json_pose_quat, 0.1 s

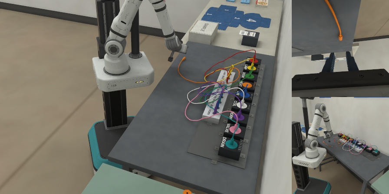R 44 424 94, -59 53 -61, -67 -74 0, 29. Base. Camera 1651 -252 994, -78 21 -59, 26 96 0
{"arm": {"position": [0.044, 0.424, 0.094], "rotation": [0.156, -0.838, 0.325, 0.410], "gripper": 0.029}, "base": [0.000, 0.000, 0.000]}

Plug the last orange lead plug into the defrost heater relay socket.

{"arm": {"position": [0.039, 0.420, 0.065], "rotation": [0.168, -0.825, 0.334, 0.423]}}
